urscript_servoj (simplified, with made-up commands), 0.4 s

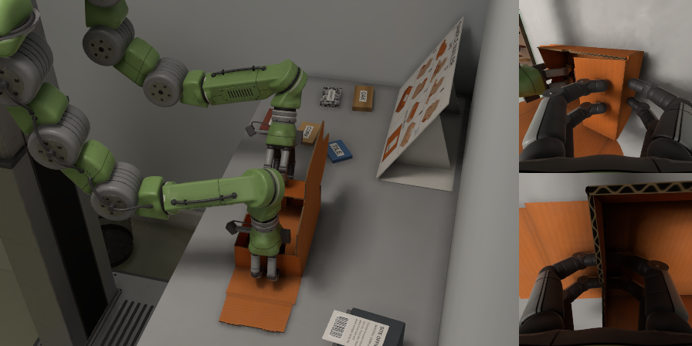R joints -11 17 5 80 137 123 56, 528 -112 5, 4 0 -100, -4 100 0, 0, tips 19 -8 128, 18 6 130, -18 6 125, -18 -10 128. L joints 5 -10 47 66 80 -127 -39, 492 93 85, 3 -55 -83, -3 83 -55, 26, tips 18 37 138, 18 -5 130, -18 -5 130, -18 43 147. Torso joints 731. Base. Camera 876 -1178 1253, -24 72 -65, 96 29 -4
right: servoj([-0.1908, 0.2887, 0.0852, 1.3883, 2.3930, 2.1447, 0.9775])
right: rq_move(255)
right: set_thumb([0.019, -0.008, 0.128])
right: set_index([0.018, 0.006, 0.130])
right: set_middle([-0.018, 0.006, 0.125])
right: set_ring([-0.018, -0.010, 0.128])
left: servoj([0.0832, -0.1721, 0.8186, 1.1543, 1.3905, -2.2201, -0.6864])
left: rq_move(203)
left: set_thumb([0.018, 0.037, 0.138])
left: set_index([0.018, -0.005, 0.130])
left: set_middle([-0.018, -0.005, 0.130])
left: set_ring([-0.018, 0.043, 0.147])
set_torso([0.731])
set_base([0.000, 0.000, 0.0000])

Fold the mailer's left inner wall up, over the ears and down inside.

right: servoj([-0.1862, 0.3059, 0.0568, 1.3427, 2.4215, 2.1093, 0.9993])
right: set_thumb([0.019, 0.010, 0.115])
right: set_index([0.018, -0.022, 0.105])
right: set_middle([-0.018, -0.020, 0.108])
right: set_ring([-0.018, 0.020, 0.108])
left: servoj([-0.0921, -0.1444, 0.8108, 1.1622, 1.0912, -2.2213, -0.5715])
left: rq_move(214)
left: set_thumb([0.018, 0.035, 0.141])
left: set_index([0.018, -0.002, 0.128])
left: set_middle([-0.018, -0.002, 0.128])
left: set_ring([-0.018, 0.034, 0.146])
set_torso([0.729])
set_base([0.000, 0.000, 0.0005])
